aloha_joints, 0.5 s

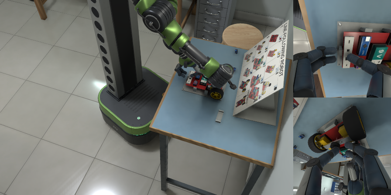R joints -11 50 13 55 -79 95, 590 7 882, -40 19 -90, -11 -98 -16, 12, tips 0 -15 145, 12 14 147, -12 15 146. L joints -43 3 86 -41 -70 -109, 455 -27 835, 7 1 -100, 94 34 7, 21, tips 0 19 127, 12 -20 131, -12 -20 131. Torso joints 727. Base. Camera 1084 -880 2059, -45 40 -80, 71 70 -5
[-0.756, 0.060, 1.492, -0.716, -1.230, -1.895, 0.17, 0.000, 0.019, 0.127, 0.012, -0.020, 0.131, -0.012, -0.020, 0.131, -0.192, 0.878, 0.227, 0.968, -1.382, 1.660, 0.10, 0.000, -0.015, 0.145, 0.012, 0.014, 0.147, -0.012, 0.015, 0.146, 0.727, 0.000, 0.000, 0.000]

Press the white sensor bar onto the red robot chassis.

[-0.752, 0.058, 1.514, -0.696, -1.249, -1.920, 0.22, 0.000, 0.025, 0.133, 0.012, -0.020, 0.130, -0.012, -0.019, 0.131, -0.195, 0.882, 0.212, 0.963, -1.372, 1.656, 0.10, 0.000, -0.015, 0.146, 0.012, 0.014, 0.147, -0.012, 0.014, 0.146, 0.725, 0.000, 0.000, 0.000]
